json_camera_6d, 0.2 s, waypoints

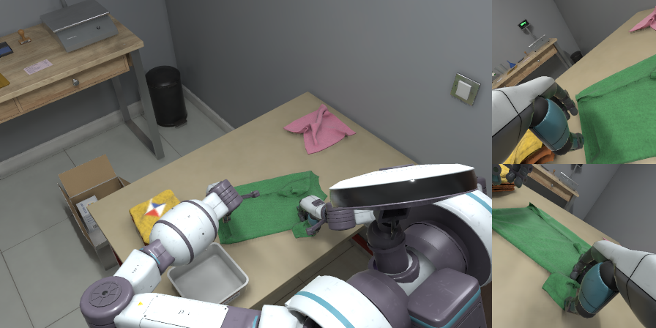R 218 208 1597, 0 61 79, -37 -73 57, 39, tips 21 28 153, 30 87 154, 6 88 155. L -81 162 1553, 4 67 74, 41 66 -63, 40, tips 21 -28 153, 30 -88 154, 6 -88 154. Base. Camera 1307, -5 -71 -70
{"right": {"position": [0.218, 0.208, 1.597], "rotation": [-0.928, 0.293, -0.228, -0.372, -0.733, 0.570], "gripper": 0.039, "thumb": [0.021, 0.028, 0.153], "index": [0.030, 0.087, 0.154], "middle": [0.006, 0.088, 0.155]}, "left": {"position": [-0.081, 0.162, 1.553], "rotation": [0.912, -0.328, 0.248, 0.409, 0.664, -0.626], "gripper": 0.040, "thumb": [0.021, -0.028, 0.153], "index": [0.030, -0.088, 0.154], "middle": [0.006, -0.088, 0.154]}, "base": [0.000, 0.000, 0.000]}

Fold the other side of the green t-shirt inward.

{"right": {"position": [0.218, 0.211, 1.600], "rotation": [-0.929, 0.292, -0.229, -0.371, -0.735, 0.567], "gripper": 0.042, "thumb": [0.023, 0.025, 0.153], "index": [0.030, 0.087, 0.154], "middle": [0.006, 0.087, 0.155]}, "left": {"position": [-0.081, 0.165, 1.555], "rotation": [0.916, -0.322, 0.241, 0.400, 0.669, -0.626], "gripper": 0.040, "thumb": [0.021, -0.027, 0.153], "index": [0.030, -0.088, 0.154], "middle": [0.006, -0.088, 0.154]}, "base": [0.000, 0.000, 0.000]}
